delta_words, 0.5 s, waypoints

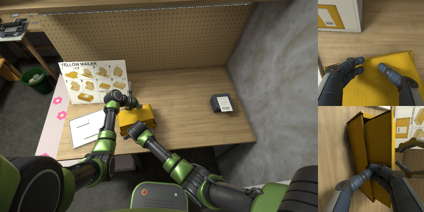R -126 887 378, -18 71 68, -18 -70 69, 0, tips 0 -5 145, 12 4 145, -12 4 146. L -164 877 516, -1 95 31, 100 1 1, 30, tips 0 24 146, 12 -23 147, -12 -23 146. Base. Camera 975, 0 86 52, 100 0 0

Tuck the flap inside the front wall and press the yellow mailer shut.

R left 1 up 30 away 6 tipnear 13 tipright 4t500502500i500500500m500499500 L right 2 down 12 near 6 tipnear 1 tipright 1 close 1t500500500i500500500m500502502 B500500500
